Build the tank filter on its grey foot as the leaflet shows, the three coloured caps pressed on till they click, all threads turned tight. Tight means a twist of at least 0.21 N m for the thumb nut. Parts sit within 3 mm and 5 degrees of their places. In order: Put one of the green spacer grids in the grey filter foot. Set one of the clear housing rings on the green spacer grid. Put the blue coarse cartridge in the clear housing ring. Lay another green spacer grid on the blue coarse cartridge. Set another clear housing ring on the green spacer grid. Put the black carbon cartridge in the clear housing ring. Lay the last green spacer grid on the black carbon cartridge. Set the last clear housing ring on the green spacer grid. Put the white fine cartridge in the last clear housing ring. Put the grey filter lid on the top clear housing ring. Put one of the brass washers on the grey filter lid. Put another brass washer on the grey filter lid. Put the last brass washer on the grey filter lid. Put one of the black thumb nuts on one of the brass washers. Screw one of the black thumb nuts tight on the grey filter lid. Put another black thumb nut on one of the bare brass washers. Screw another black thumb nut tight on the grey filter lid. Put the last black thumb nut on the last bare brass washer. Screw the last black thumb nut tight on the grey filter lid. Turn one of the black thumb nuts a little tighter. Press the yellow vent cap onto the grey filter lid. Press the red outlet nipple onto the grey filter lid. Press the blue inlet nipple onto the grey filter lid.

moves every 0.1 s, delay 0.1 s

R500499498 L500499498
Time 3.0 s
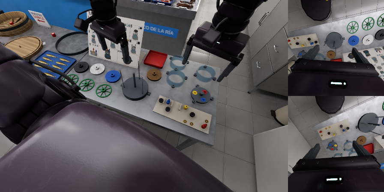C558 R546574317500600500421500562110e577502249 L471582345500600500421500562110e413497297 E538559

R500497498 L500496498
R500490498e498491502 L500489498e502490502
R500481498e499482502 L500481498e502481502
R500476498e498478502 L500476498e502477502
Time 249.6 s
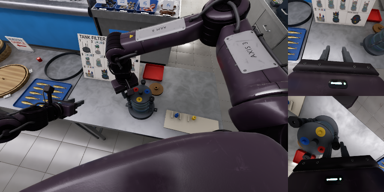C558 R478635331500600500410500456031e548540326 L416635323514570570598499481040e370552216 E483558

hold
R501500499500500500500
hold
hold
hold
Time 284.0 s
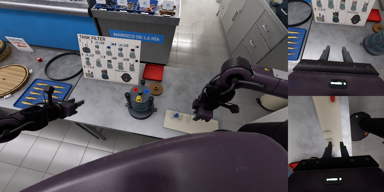C558 R565640303499600500465499406026e625554269 L416635323514571570598499481040e369552217 E483558

R550512484500522499500e503487443
R550512484500522499500e498478451 Le500501502
R549514484500522500500e495476460
R544521485500520500500e495487473
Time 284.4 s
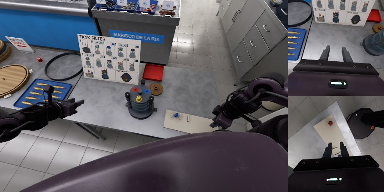C558 R587645296500600500436499423026e626549243 L416635324514570570598499481040e369552217 E483558

R536529488501516499500e497497486
R521536493501509499500e501503504
R508537497e504506517
R501528499e503505516
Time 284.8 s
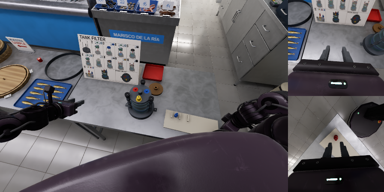C558 R600659292500600500422500437026e625546237 L416635324514570570598500481040e369552218 E483558

R499517499e502504511
R499507498
hold
R500499498
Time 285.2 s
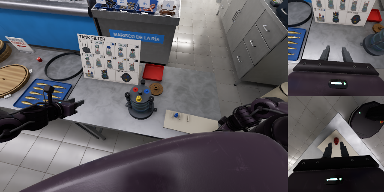C558 R600666292500600500422500437026e626548241 L416635324514571570598499481040e369552217 E483558

hold
hold
hold
hold
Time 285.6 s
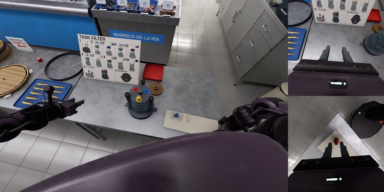C558 R600666292500600500422500437026e626548241 L416635324514570570598500481040e369552217 E483558

R499499499
hold
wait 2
R499503500
R499507500
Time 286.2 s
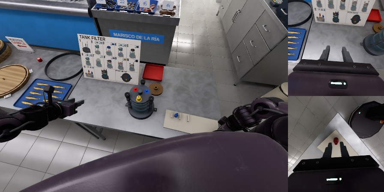C558 R600666292500600500422500437026e626548241 L416635324514570570598500481040e369552217 E483558

R500511499
R500513499
R500511499e501498516
R500507499e501496515
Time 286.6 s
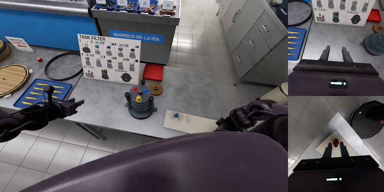C558 R600671292500600500422500437026e627549245 L416635324514571570598500481040e369552217 E483558

hold
hold
hold
R499499498500500500481
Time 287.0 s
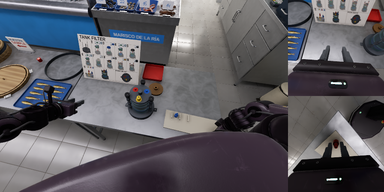C558 R600673292500600500422500437026e627548249 L416635324514571570598500481040e369552217 E483558

hold
R500500499
hold
hold
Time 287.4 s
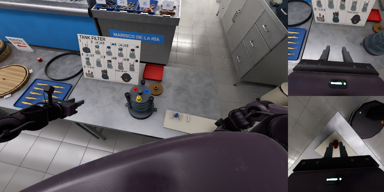C558 R599673292500600500422500437014e627548249 L416635324514571570598500481040e369552217 E483558

hold
R500499499
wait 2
R500494499
R499486499
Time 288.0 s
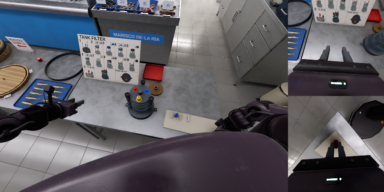C558 R599672292500600500422500437012e627548249 L416635324514571570598500481040e369552217 E483558

R499474499
R498464500
R491457503e497496480
R483453506e498500487
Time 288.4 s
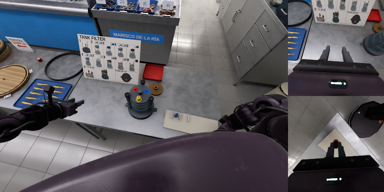C558 R599660293500600500422500437012e626545241 L416635324514570570598500481040e369552217 E483558

R475457511500496500500 Le500501501
R467465515500492500500
R460473518499490500500e505502540
R455479519499490500500e504501554
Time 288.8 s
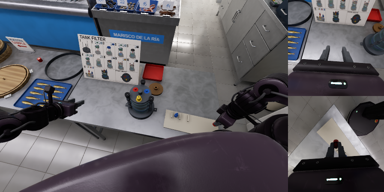C558 R587642299500600501427501431012e626546240 L416635324514571570598499481040e369552218 E483558

R452485520500490500500e500508560
R455487519500491500500
R467490513500494501500
R480494507500496501500
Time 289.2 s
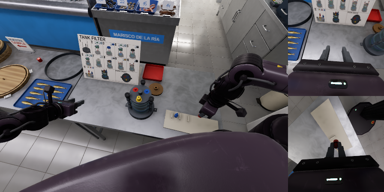C558 R567636307500600500438500422012e626549264 L416635323514571569598500481040e369552217 E483558

R487495504
R488496504500498500500
R488496505500497500500
R486496505500497500500
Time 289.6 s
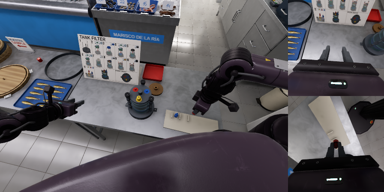C558 R561634309500600500441500419012e624550274 L416635323514570570598500481040e369552217 E483558

R485496505500497500500
R477493509500496500500
R464489515500493500500e475484547 Le499500502
R455486520500491500500e466472555
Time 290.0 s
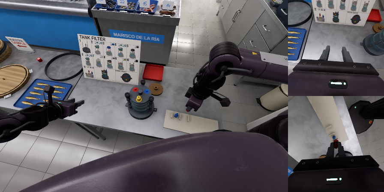C558 R552632313500600500446500416012e620551284 L416635323514570570598500481040e369552217 E483558

R452485522501490500500e458465552
R452485521500491500500e455462543
R453485519500491500500e451464536
R455486519501491500500e453474529
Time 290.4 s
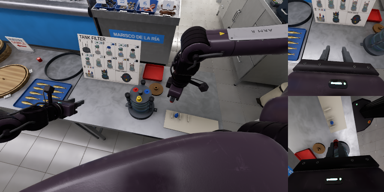C558 R532625322501600499458500409012e603537305 L416635323514571570598499481040e370552216 E483558

R455486519501491501500e453484524
R455486519500491501500e455487520
R454486520500490501500e453486516
R453486520500490501500e450482511
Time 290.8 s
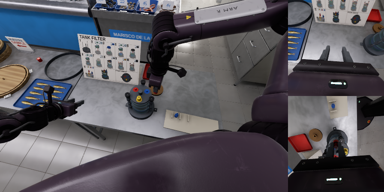C558 R511620331501600500471500404012e582528317 L416635323514570570598499481040e370553216 E483558

R454486520500491501500e450483507
R459493517501492500500
R467504514501493500500
R480511509500496501500
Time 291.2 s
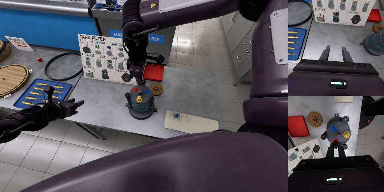C558 R492616340501600500484500401012e562521320 L416635323514570570598499481040e370553216 E483558

R493513504
R501509500
hold
hold
